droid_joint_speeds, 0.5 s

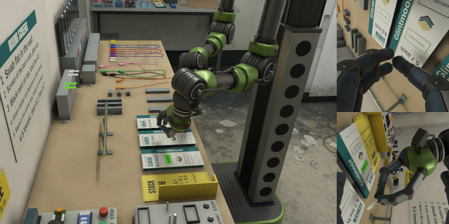R joints -54 0 90 18 -52 -28, 360 293 923, 25 96 -14, 4 14 99, 126, tips 0 -75 145, 12 75 146, -12 74 147. L joints 33 -1 103 9 -101 -104, 442 316 890, 26 -71 -66, -16 64 -75, 0, tips 0 8 145, 12 -7 146, -12 -7 147. Torso joints 692. Base. Camera 590 1213 1463, -15 -85 -50, -99 15 5

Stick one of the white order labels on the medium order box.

[-0.07, 0.22, -0.32, 0.06, 0.18, -0.05, 0.00, 0.000, 0.000, 0.000, 0.000, 0.000, 0.000, 0.000, 0.000, 0.000, 0.28, 0.10, -0.16, -0.21, 0.03, -0.77, 1.00, 0.000, 0.000, 0.000, 0.000, 0.000, 0.000, 0.000, 0.000, 0.000, 0.000, 0.000, 0.000, 0.000]
